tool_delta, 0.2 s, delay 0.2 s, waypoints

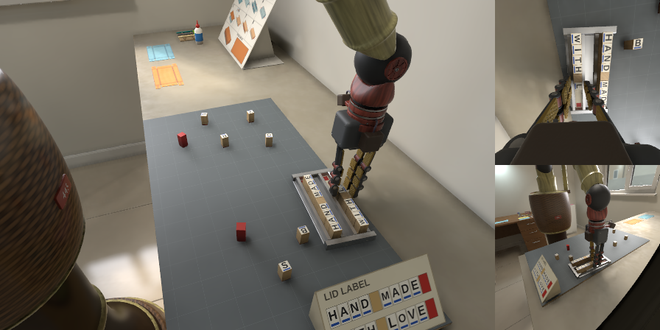R 199 462 465, -3 100 0, -98 -3 -22, 28. Camera 522, -1 65 76, 100 2 0

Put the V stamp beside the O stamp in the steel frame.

R500501499499501500499
